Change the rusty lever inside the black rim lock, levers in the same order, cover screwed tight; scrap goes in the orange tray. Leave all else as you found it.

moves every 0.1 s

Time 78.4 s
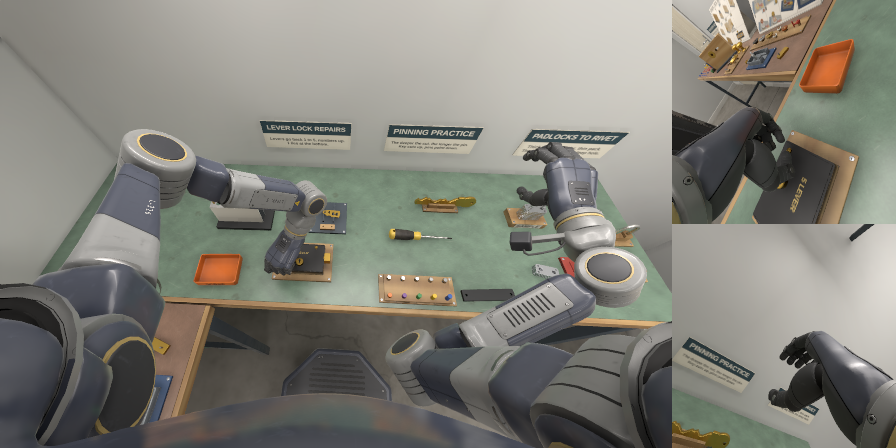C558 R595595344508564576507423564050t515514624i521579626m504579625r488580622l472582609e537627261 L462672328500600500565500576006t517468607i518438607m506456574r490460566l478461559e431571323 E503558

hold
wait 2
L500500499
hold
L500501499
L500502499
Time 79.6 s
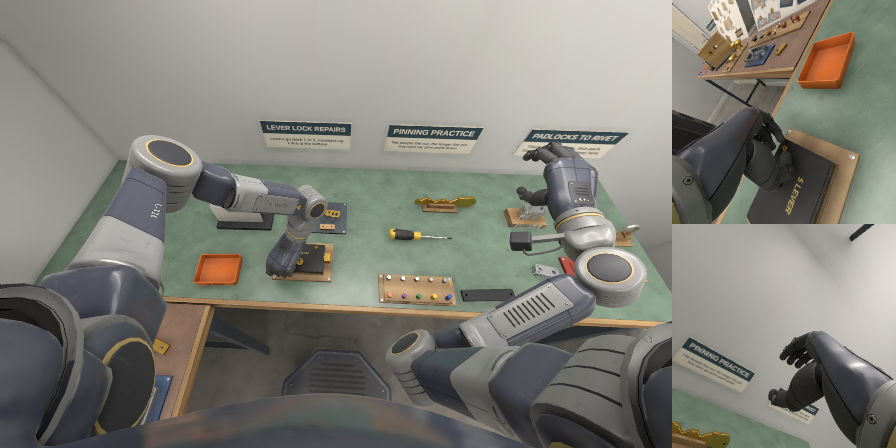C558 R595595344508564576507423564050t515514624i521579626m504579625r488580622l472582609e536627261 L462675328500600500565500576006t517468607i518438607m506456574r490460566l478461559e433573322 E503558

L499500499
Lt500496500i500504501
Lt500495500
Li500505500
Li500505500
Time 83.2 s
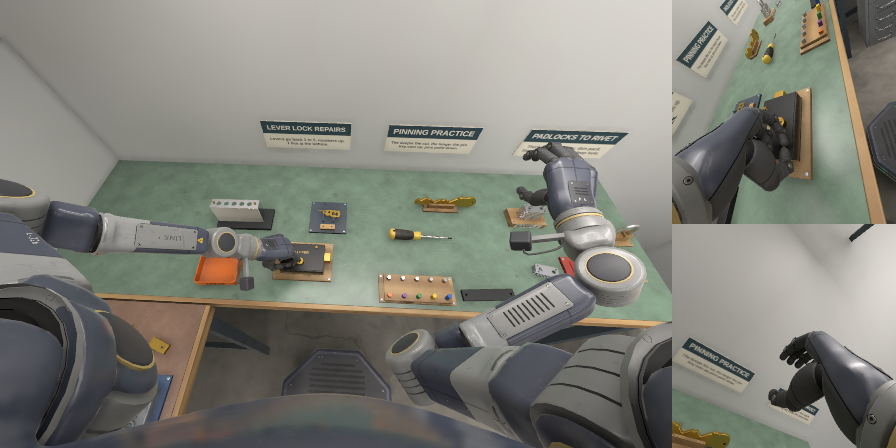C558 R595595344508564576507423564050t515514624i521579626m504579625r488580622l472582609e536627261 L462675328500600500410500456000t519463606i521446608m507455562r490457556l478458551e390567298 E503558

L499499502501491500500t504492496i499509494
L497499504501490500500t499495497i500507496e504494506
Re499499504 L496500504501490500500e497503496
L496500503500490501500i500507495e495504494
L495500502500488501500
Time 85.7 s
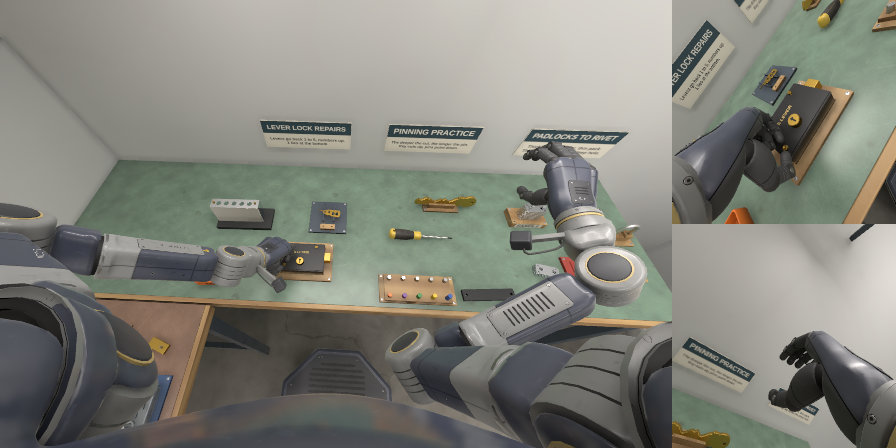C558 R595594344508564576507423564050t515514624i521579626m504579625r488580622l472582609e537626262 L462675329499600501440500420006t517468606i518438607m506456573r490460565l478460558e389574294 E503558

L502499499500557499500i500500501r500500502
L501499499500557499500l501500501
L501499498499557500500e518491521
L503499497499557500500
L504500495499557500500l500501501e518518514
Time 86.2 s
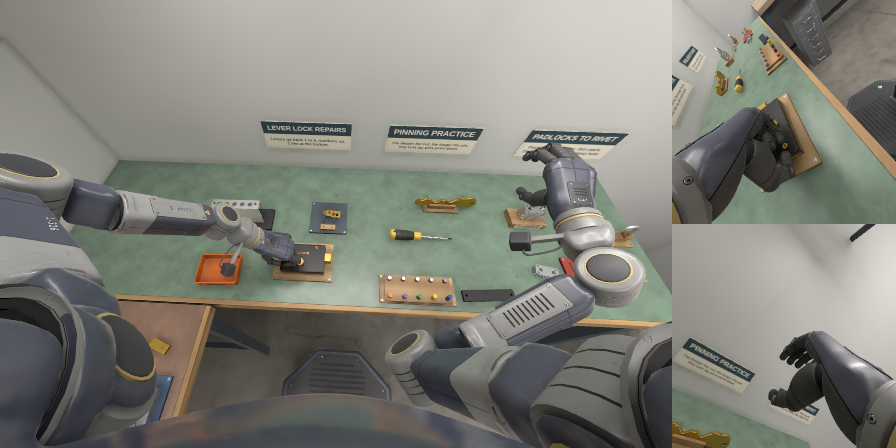C558 R595595344508564576507423564050t515514624i521579626m504579625r488580622l472582609e537627261 L463675329500600501401500513005t517468606i518439608m506457574r490460566l479460559e397564305 E503558

L504500497500557500500e519528511
L501500498500556501500e527523516
L501500498500555501500
L501500497500556501500e544508526
L501500497499556501500e543508521
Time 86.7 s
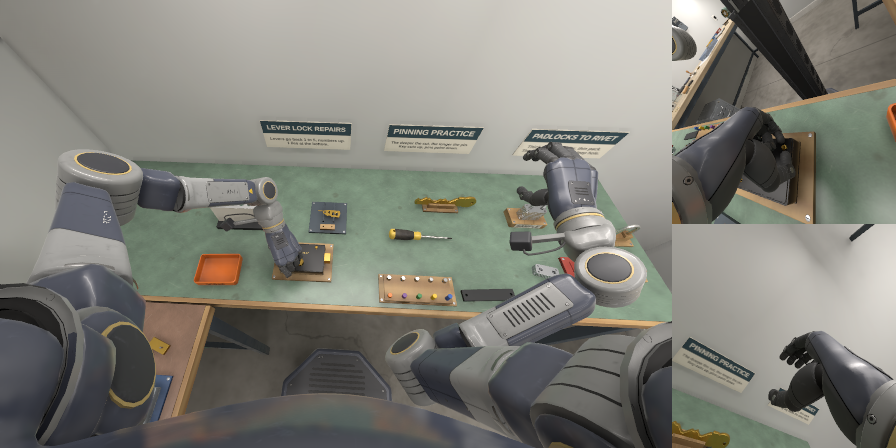C558 R595595344508564576507423564050t515514624i521579626m504579625r488580622l472582609e537627261 L462675328500600501463499593006t517468606i518438608m506456574r490460566l478461560e413573315 E503558

L501500497499555501500
L500500497500555501500t500498500i500502500e539500515
L499499498501555501500t500495500i500505500e532500510
L499500497500555500500e526502507
L500500498500539500500i501505500e515504503
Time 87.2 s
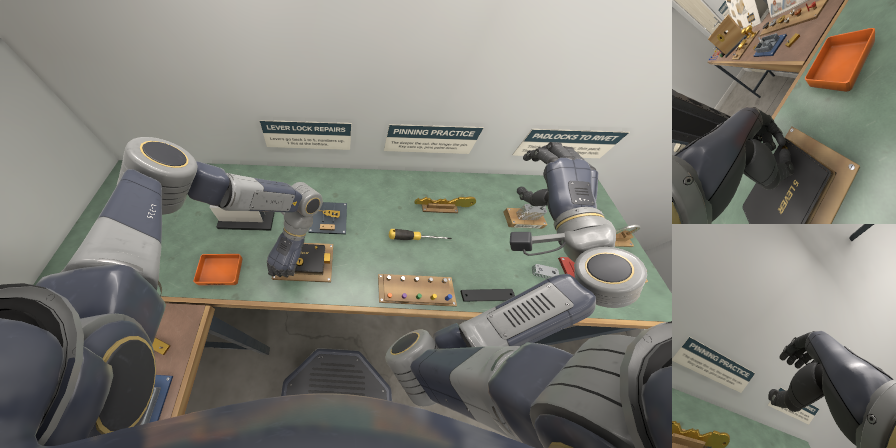C558 R595595344508564576507423564050t515514624i521579626m504579625r488580622l472582609e536627261 L462675328500600500560500580000t517464607i518442608m506457574r490460566l478461560e430573322 E503558

L500499499500516501500t500502500i501505500
Lt500503500i501505500
Lt500500499i500502498r500500499
Lt500497498i500503497m500500498r500500497l501499498
L500500500500483499500t501495498i501505497m501500497l501500497
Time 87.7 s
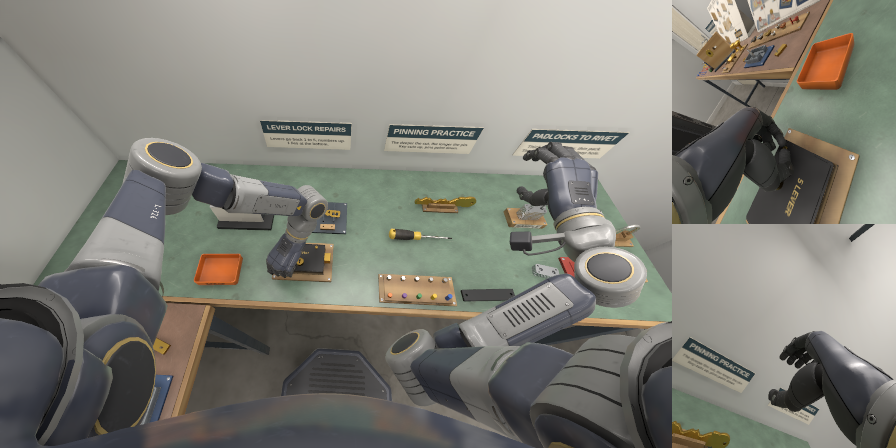C558 R595595344508564576507423564050t515514624i521579626m504579625r488580622l472582609e537627261 L462675328499600500563500578000t517464605i519445608m506456573r490460564l479461559e432574322 E503558

L501500500500460499500t501495498i501506497r500500497l501500497
L501500500500447500500t501495498m500500497r500500497l500500498
L500500501500444500500t501494497i501507496m500500497r500500497l500500498
L500500501501444500500m500500497r500500497l500500498
L500500501501444500500t501493497i502508495m500500497l501499498
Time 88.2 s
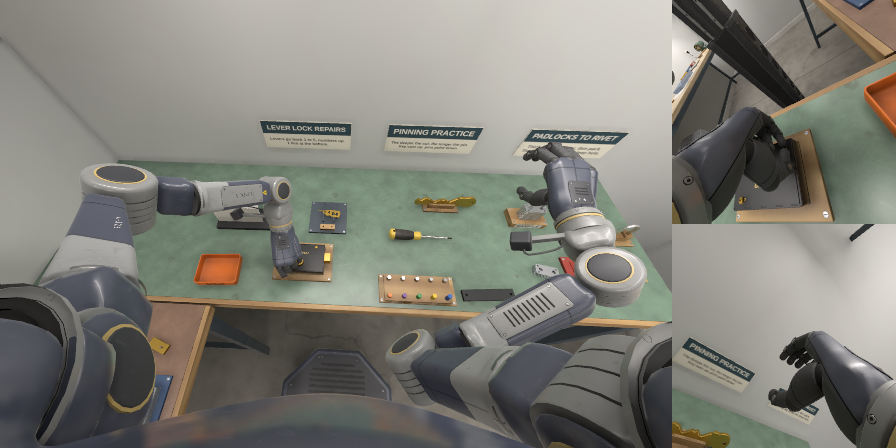C558 R595595344508564576507423564050t515514624i521579626m504579625r488580622l472582609e537627261 L463675328499600500470499596000t517464606i519445608m507456568r490460560l479461555e416579315 E503558

L499500501500443499500i502509495m500500497r500499498l501499498
L499500501500443499500t501492496m500500497r500499498l500499498
L498501501501444500500
L498501501501444500500i501510494m500499498r499499498l500499498
L498501500500444500500
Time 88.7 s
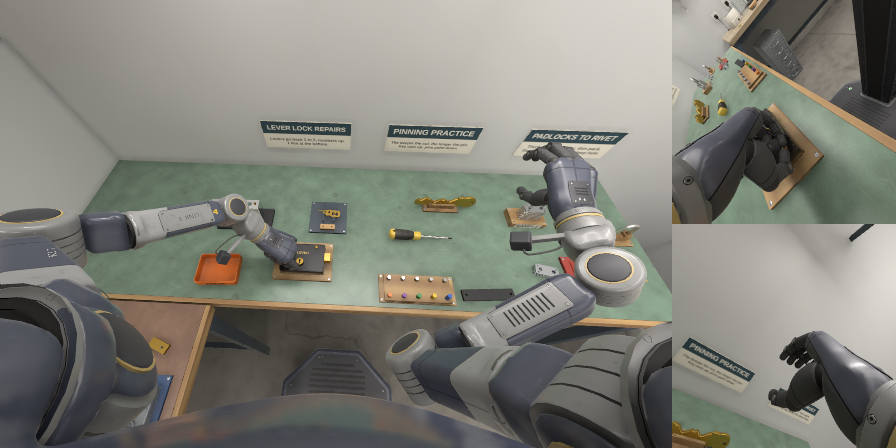C558 R595595344508564576507423564050t515514624i521579626m504579625r488580622l472582609e537627261 L463675329499600500402499521000t517464606i519445608m507456564r490459557l479459552e394581296 E503558

L497501500500446500500
L498500500500458499500t502492496m500499499r500499499l500499499
L498500500501477499500
L498500500501489500500e499493502
L498500499500492500500
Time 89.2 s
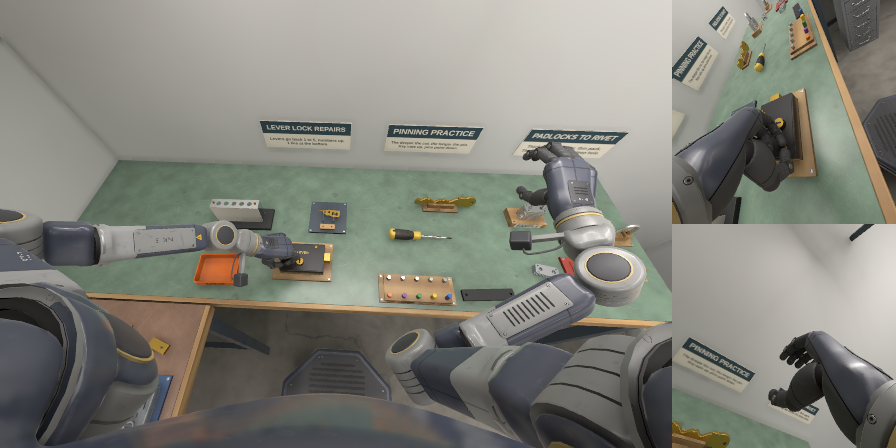C558 R595595344508564576507423564050t515514624i521579626m504579625r488580622l472582609e536627261 L462675329500600500405500468000t518464606i519445608m507454563r490458556l478458551e387573291 E503558

L498501499500493500500
L498501499500493501500
L499501499500493501500
L499501499500493500500
L499500499500493500500
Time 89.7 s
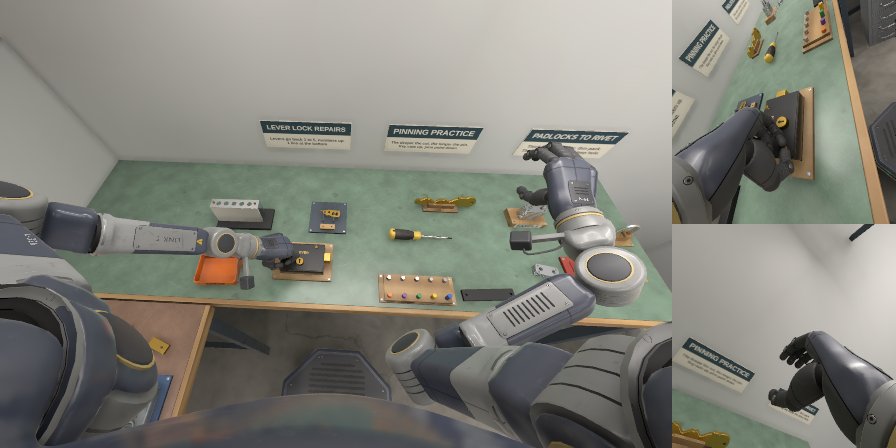C558 R595595344508564576507423564050t515514624i521579626m504579625r488580622l472582609e536627261 L462675329500600500411500455000t518464606i519445608m507454563r490458556l478458551e390567298 E503558

L500500499500493499500
L499500499500493500500e505495507
Re499499503 L499500499501493501500e501499501
L498500499501493501500
L498500499500492501500e497504496
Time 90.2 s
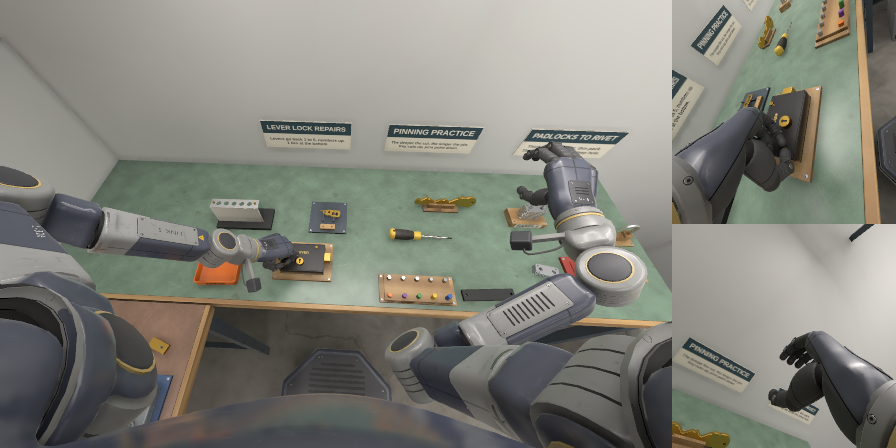C558 R595594344508564576507423564050t515514624i521579626m504579625r488580622l472582609e536626262 L462674329500600501418501443000t518464606i519445608m507454563r490458556l478458551e392564301 E503558

L498501499499492501500
L498501498500483500500
L499500499501465499500
L499501499500450499500e491544473
L498501498500444500500
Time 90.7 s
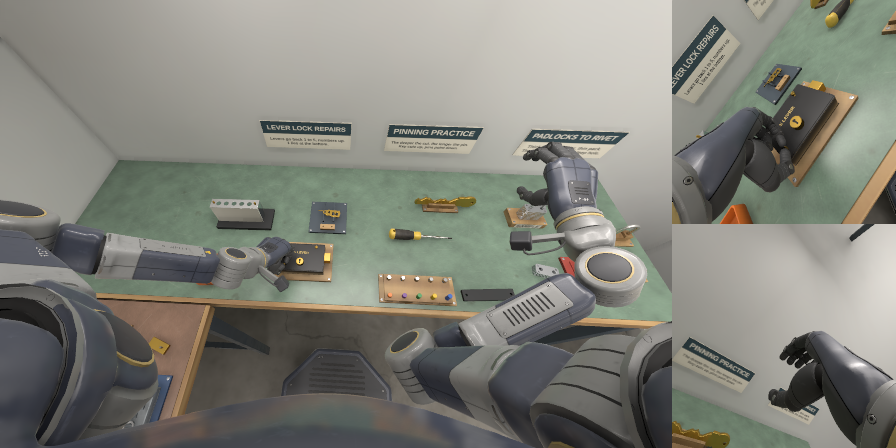C558 R595595344508564576507423564050t515514624i521579626m504579625r488580622l472582609e536626262 L462675329500600501464501407000t518464606i519445608m507454563r490458556l478458551e390574294 E503558

L498501497500444500500
L499501497500444500500
L500501498500443499500e536564478
L500500498500443499500
L501500499501444500500t500495498i501505497
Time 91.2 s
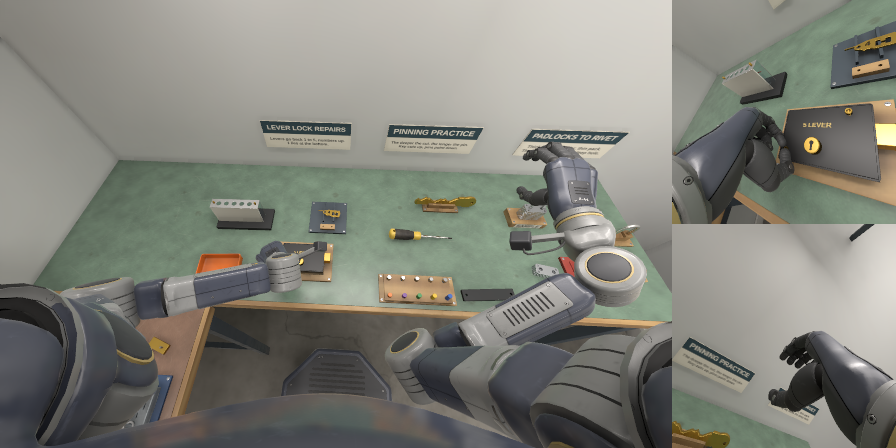C558 R595595344508564576507423564050t515514624i521579626m504579625r488580622l472582609e536626262 L461674329500600500563500422000t518464606i519446608m507454563r490458556l478458551e403608280 E503558

L501500499501445500500t500499500i500501500e557543487
L501501498501462500500t501501500i500498500e537521499
L501501499501504500500t501503501i499497500
L500500501501539500500t501505500i500496500e461473510
L498499500501553500500t500503500i499496500
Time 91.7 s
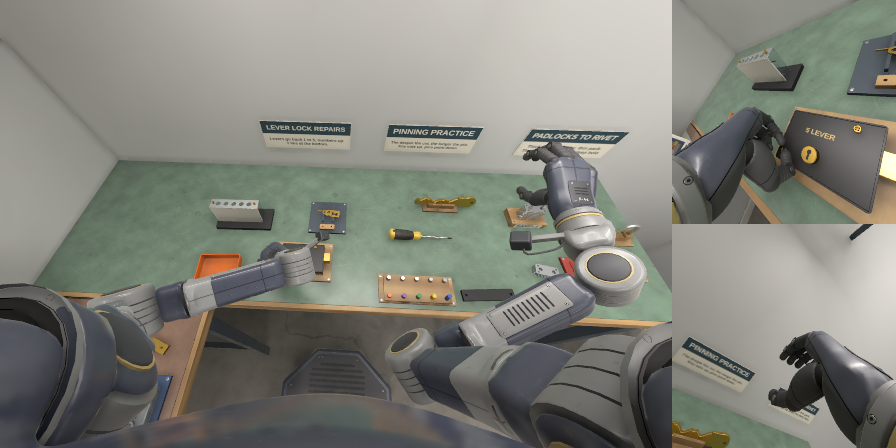C558 R595595344508564576507423564050t515514624i521579626m504579625r488580622l472582609e536626261 L461675329500600501566501425005t518468606i519442608m507454563r490458556l478458551e410613279 E503558

L498500499500556500500i500495500m500501504r500502502l500501501e450447518
L500500499500556500500m500501506r500502506l501502505
L501499500500556500500m500500506l500502504e467437521
L502499501500556500500i499499500m500501505r500500504
L502499501500556500500i499500500r500500502l500500502
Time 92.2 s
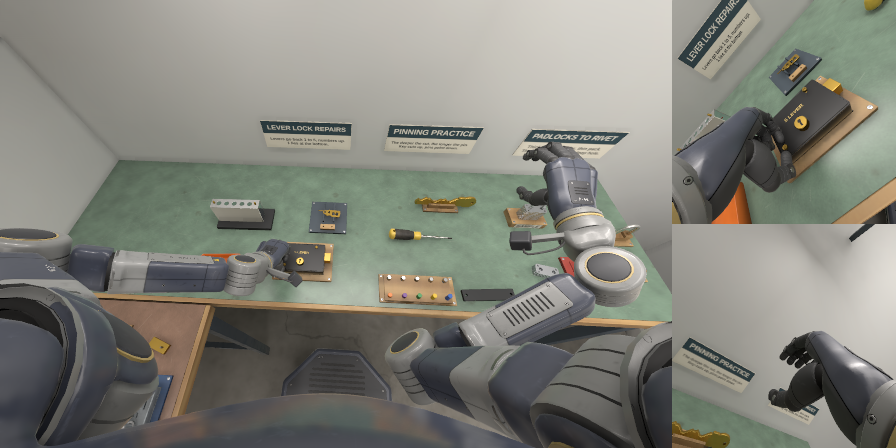C558 R595595344508564576507423564050t515514624i521579626m504579625r488580622l472582609e536627262 L461675329499600501468500405006t518468606i518438607m507456571r490460562l478460555e390583289 E503558

L502498500500556499500m500501502r500500502e500447527
L503498500500557499500i500500501
L503499501500557500500r500500501l501500501
L503499501500556500500m500500501r500500501
L503499500499556500500l500500501e519495521
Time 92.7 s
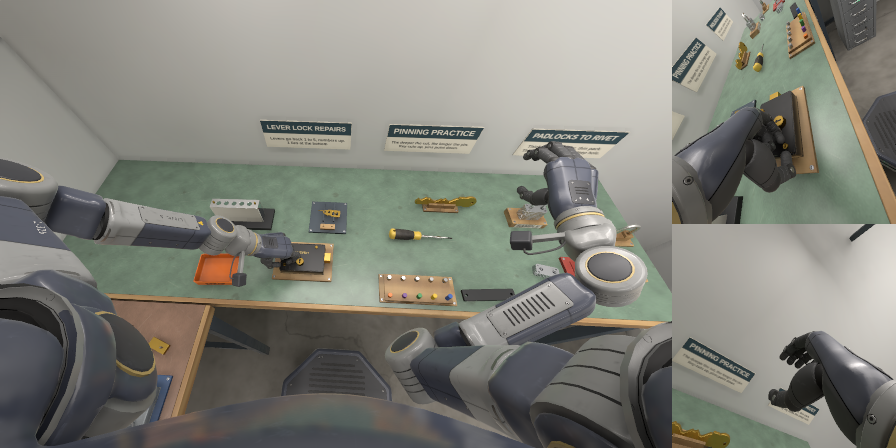C558 R595594344508564576507423564050t515514624i521579626m504579625r488580622l472582609e537626262 L462674330499600501402500481005t518468606i518439607m507457572r490460564l479460557e394563302 E503558

L505499497499557500500l500501501e518513515
L505500496499557500500e518525511
L502500498500556501500e524527514
L501500498500555501500m500500501r500500501l500500501
L502500498499555501500
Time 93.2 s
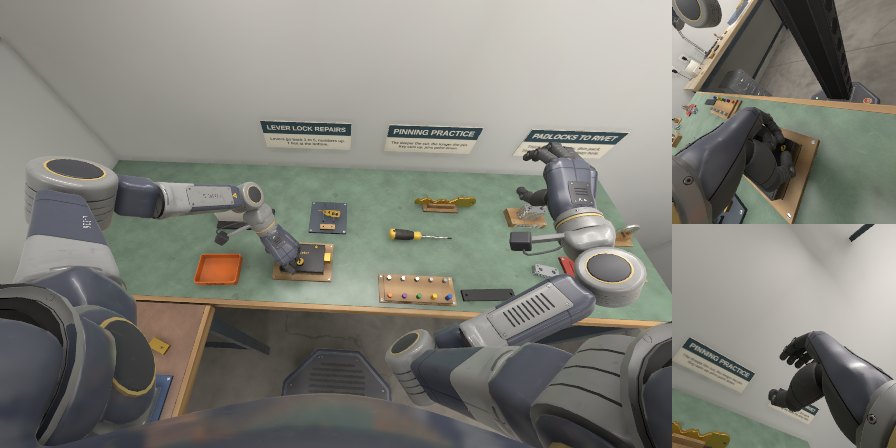C558 R595595344508564576507423564050t515514624i521579626m504579625r488580622l472582609e537627261 L462675329500600501436499577006t518468606i518438608m507457573r490460565l478461558e406572311 E503558

L502499498499556501500e543509523
L502499498500556500500
L501500497500555500500
L500499497500555501500t499495500i500505500m500500501r500500501l501500501e535502512
L500499497500555501500
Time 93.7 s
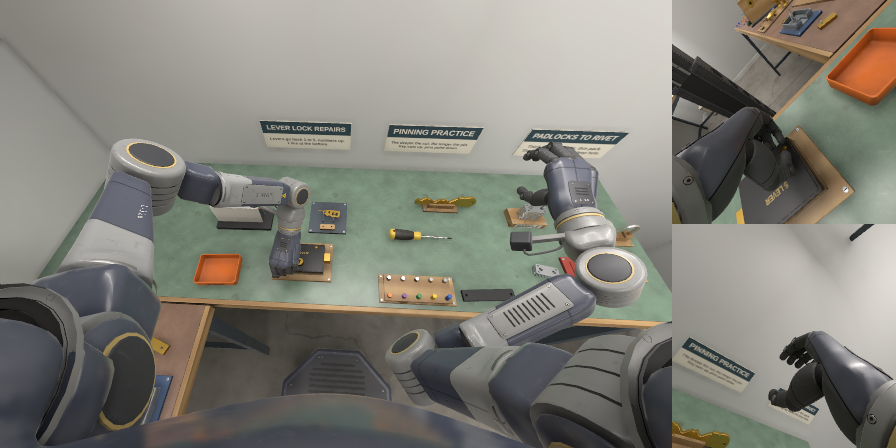C558 R595595344508564576507423564050t515514624i521579626m504579625r488580622l472582609e536627261 L462675328500600500535500594002t518466606i518440608m507457574r490460566l479461559e426573321 E503558

L500500498500549500500i501506500e521503505
L499500499500528500500i501506499
Li501506499
Lt500501499i500502498r500500499
Lt501499498i501503497m500500498r500500498l500500498
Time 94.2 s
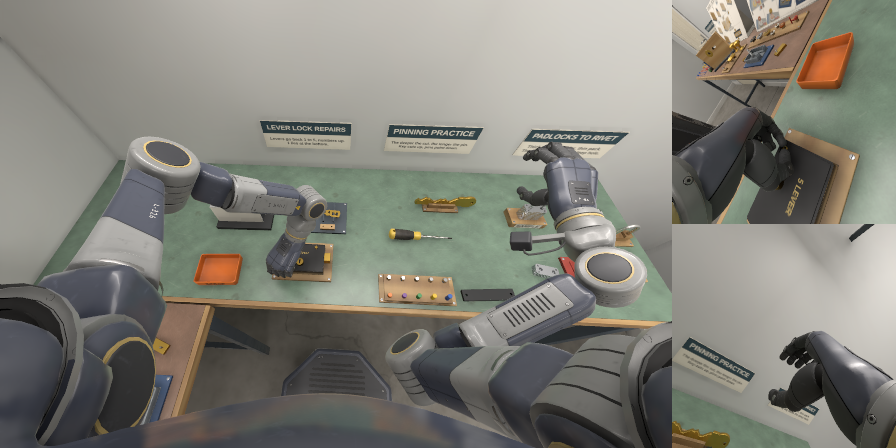C558 R595595344508564576507423564050t515514624i521579626m504579625r488580622l472582609e537627261 L462675328500600500565500576000t517465606i519445608m507457574r490460566l479461560e432574322 E503558

L501500500500493500500t501498498m500500497r500500497
L501500500500472500500t501495498i501505498m500500497r500500497l500500497
L501500500500453500500i501506498m500500497r500500497
L500500500500445500500m500500497r500500497l500500498
L500500501501443500500t501495498i501507496m500500497r500500497l500499498
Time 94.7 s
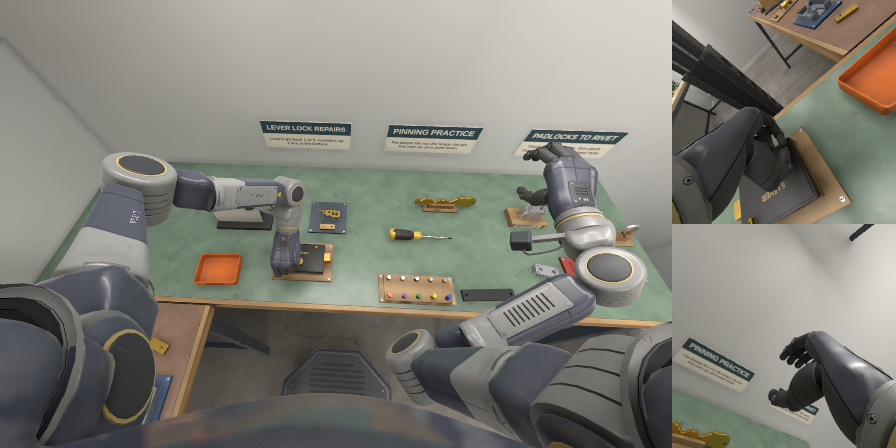C558 R595595344508564576507423564050t515514624i521579626m504579625r488580622l472582609e536627261 L463675328500600500502500600000t518464605i519445608m507457569r490460561l479461556e423577318 E503558

L500500501501443500500t501494498i501508496m500500497l501499498
L499500501500443499500t501493497m500500497r500499498l501499498
L499500501500443499500i501509495r500499498l500499498
L498501501500443500500t501492496i501510494m500499498r500499498
L498501501501443500500e460505459
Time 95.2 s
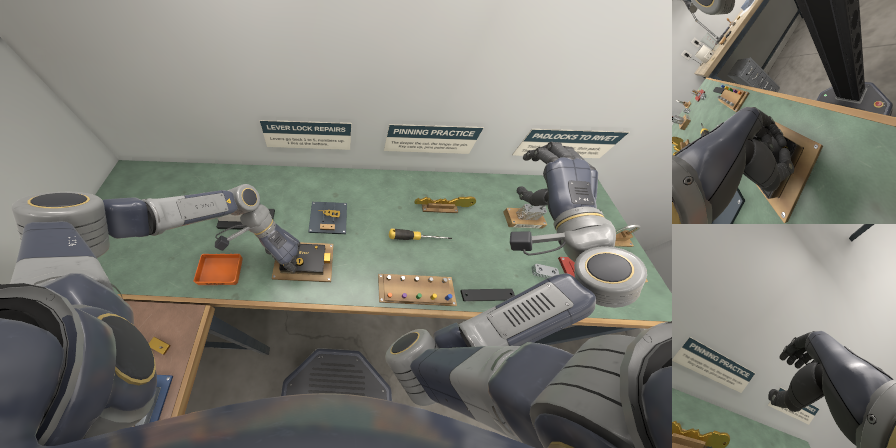C558 R595595344508564576507423564050t515514624i521579626m504579625r488580622l472582609e537627261 L463675329499600500414499551000t518464606i519445608m507456565r490459558l478459553e400580303 E503558

L498501501501444500500m500499498r500499498l500499498
L497501501501445500500
L497500500500450499500
L498500500500467499500m500500499r499499499
L498500499500483499500
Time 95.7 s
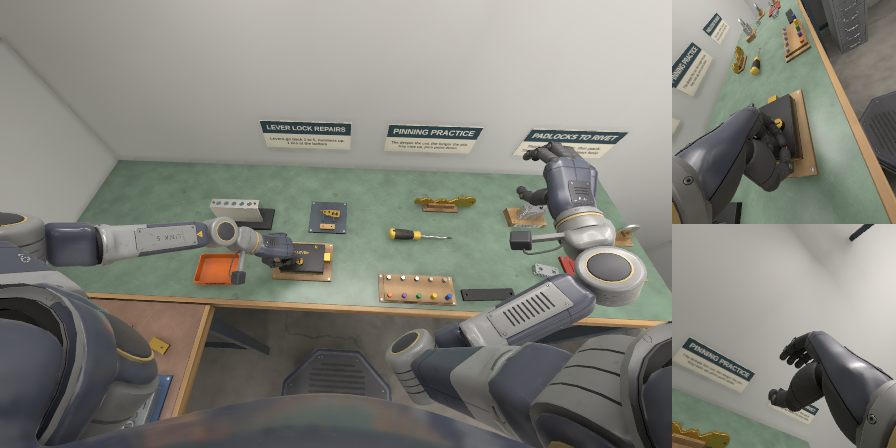C558 R595595344508564576507423564050t515514624i521579626m504579625r488580622l472582609e537627262 L462674329500600500404500473000t518464606i519445608m507455563r490458556l478458551e387575291 E503558

L498500499501491500500
L498500499501493500500
L498501499500493500500
L498501499500492500500
L498501499500492501500
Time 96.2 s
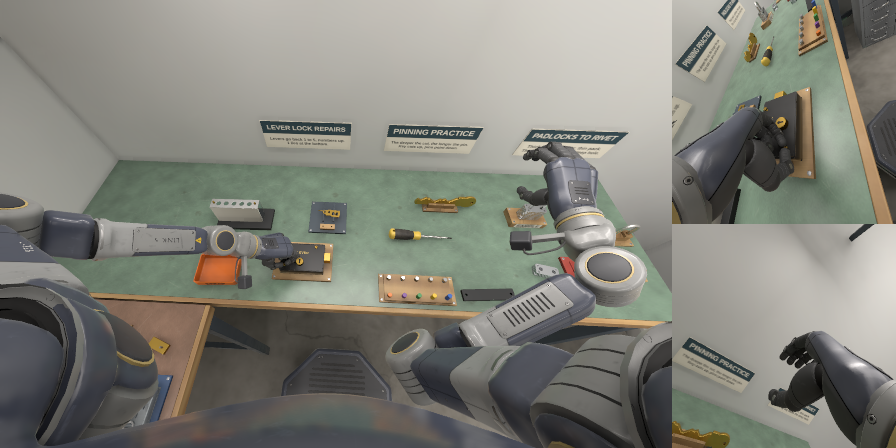C558 R595594344508564576507423564050t515514624i521579626m504579625r488580622l472582609e536627262 L462674329500600501409501459000t518464606i519445608m507455563r490457556l478458551e388569295 E503558

L498501499500493501500
L500500499500493500500
L500499499500493499500e506495508
L499500499500493499500e501500501
L498500499500492500500t500495498i502507496e498501498
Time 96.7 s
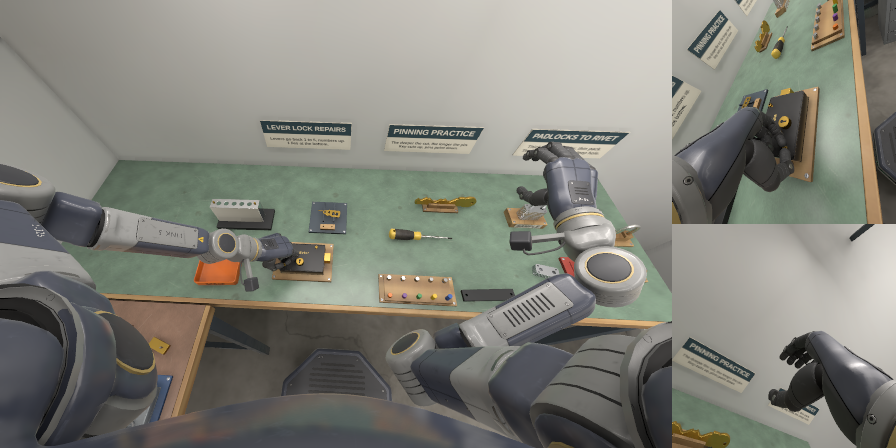C558 R595595344508564576507423564050t515514624i521579626m504579625r488580622l472582609e537627261 L462674329501600500415501447000t518464606i519445608m507455563r490457556l478458551e393563301 E503558

Re498499504 L498500499500492501500t499496498i501507496e498504497
L498501499500493501500t500495498i501508495
L498501499500491500500t500494497i501509494
L498500499500474500500t500492497i502510494e498511495
L498500499501455500500e493530483
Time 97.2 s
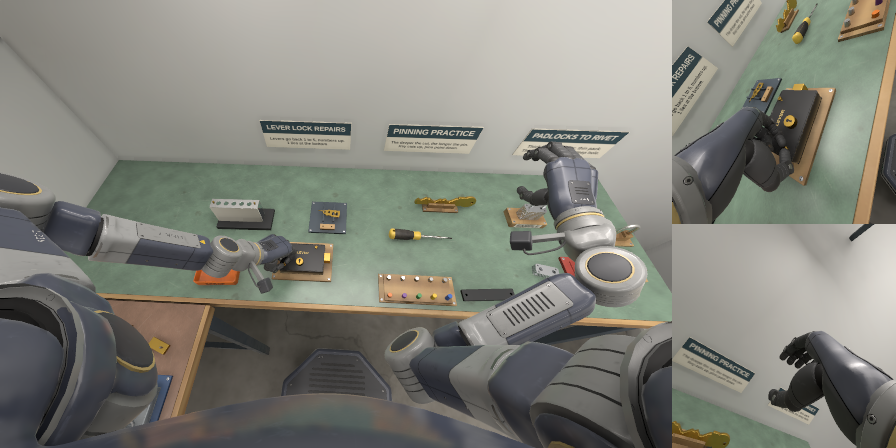C558 R595594344508564576507423564050t515514624i521579626m504579625r488580622l472582609e536626262 L462674329500600500437500422000t517464606i519445608m507455563r490457556l478458551e391566299 E503558

L498501498501446500500t501492496e491556465
L498501498500444500500
L499501498499444500500
L499501497500443500500e530565477
L500501498501443500500
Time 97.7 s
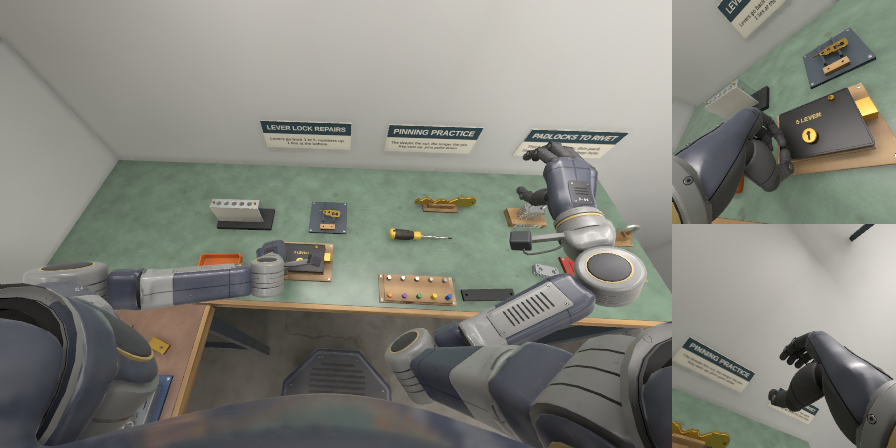C558 R595595344508564576507423564050t515514624i521579626m504579625r488580622l472582609e536626262 L461674329500600500536500407000t518464606i519446608m507455563r490457556l478458551e396598283 E503558

L501500498501444500500t501493497i502508496e550556482
L501500498501444499500t500497499i500503499
L501501498501448500500t500501500i499499500e552535492
L501501498500482500500t501502500i499497500e517509503
L501501500501524500500t501504501i500496500
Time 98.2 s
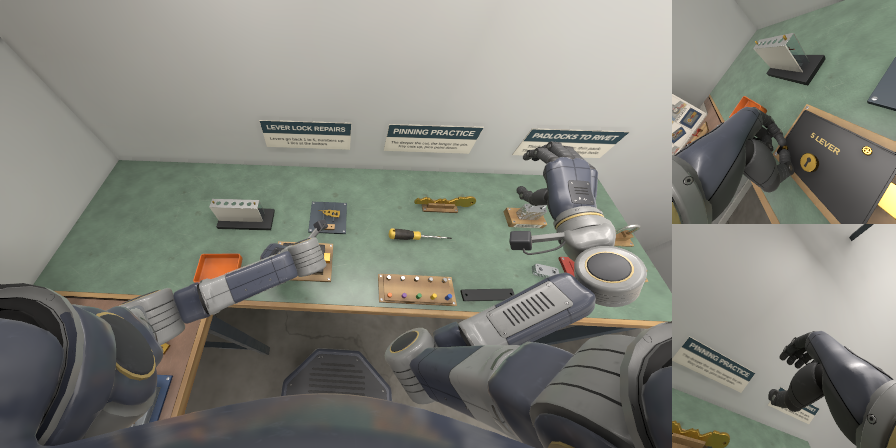C558 R595595344508564576507423564050t515514624i521579626m504579625r488580622l472582609e536626262 L461674328500600500585500447001t517466606i519443608m507455563r490457556l478458551e417618278 E503558

L499500502501548500500t500505500i499496500e453464512
L498499500501555500500t500502500
L499499499500556500500i499496500m500501505r500500503l501502502e453443519
L500499500500556500500m500502507r500501504l500501503
L501499501500556500500m500501507r501503504l500502506e471436522
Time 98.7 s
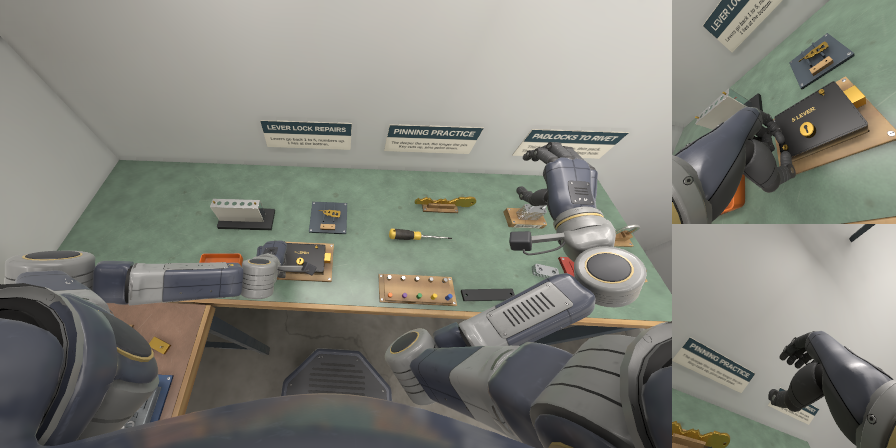C558 R595595344508564576507423564050t515514624i521579626m504579625r488580622l472582609e537626262 L461675329499600500498500400006t517468606i518438608m507457569r490458559l478460553e394593286 E503558

L502499501500556499500i500499500m500500505r500502504
L503499501500556499500l501501503e495443527
L502498501500556499500r500500502
L503498501500556499500r500500502
L503498501500556500500
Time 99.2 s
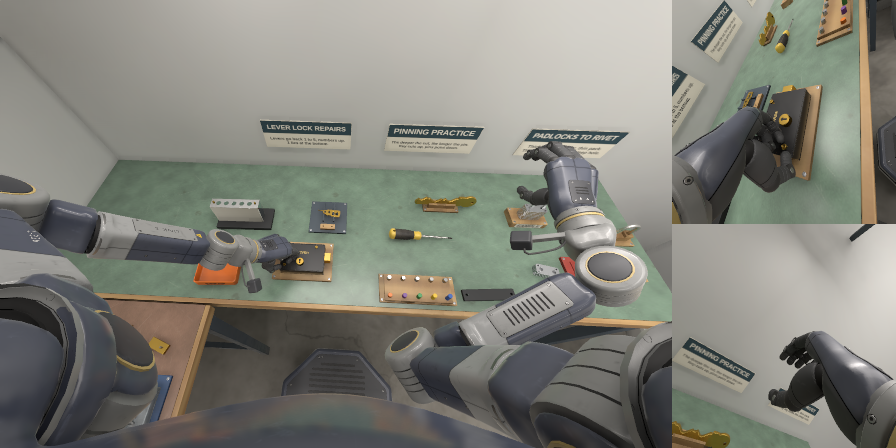C558 R595594344508564576507423564050t515514624i521579626m504579625r488580622l472582609e537626262 L462675329500600500412500452006t517468606i518437608m507457572r490460563l479461557e391565299 E503558

L503499500500557500500e519492522
L504499500500557499500r500500501l500500501e518506517
L505499496499556500500e517519513
L504499498500556501500e520528512
L502500499500556501500m499500501r500500501e529524518
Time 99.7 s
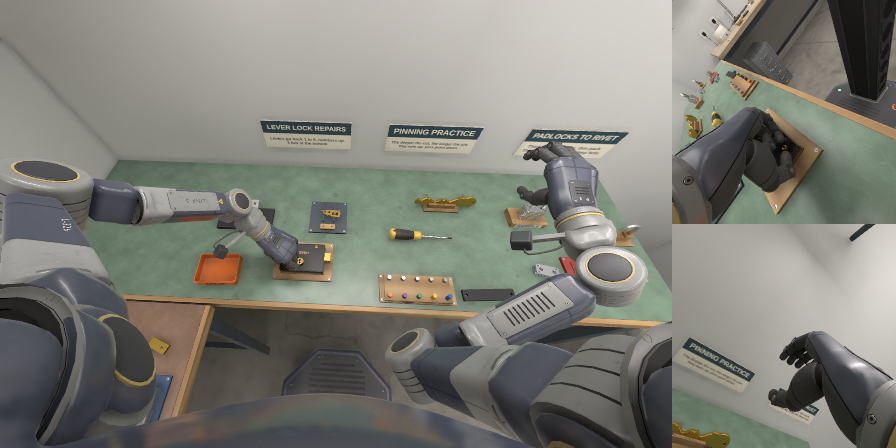C558 R595594344508564576507423564050t515514624i521579626m504579625r488580622l472582609e537627262 L462674329500600501415499553006t517468606i518438608m507457572r490460565l478461558e400569307 E503558

L501500498499555501500m499500502l500500501
L502500498499555501500r500500501e544508526
L502499498500556500500e542508521
L502499497500556500500
L501499497500555501500t500498500i500502500e539501515
